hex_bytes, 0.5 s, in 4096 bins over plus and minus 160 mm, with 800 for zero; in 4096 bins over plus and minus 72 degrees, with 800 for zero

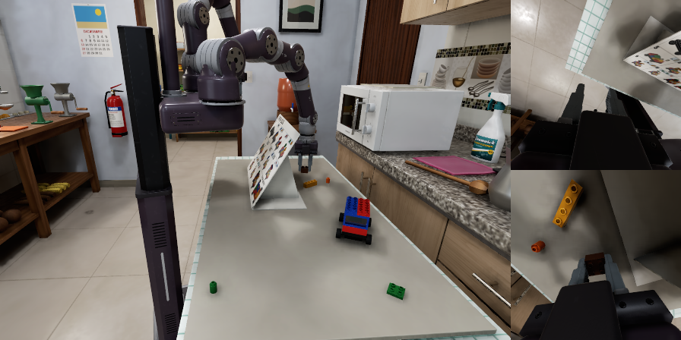R 221 404 1134, 1 100 1, -99 1 17, 31. L -87 124 1364, 0 100 0, 33 0 -94, 40. Base. Camera 1262, 0 34 94, 100 -1 0

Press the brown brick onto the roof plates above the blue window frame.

CF85AC5838018075F3C6A8008057FE800800800937800800800
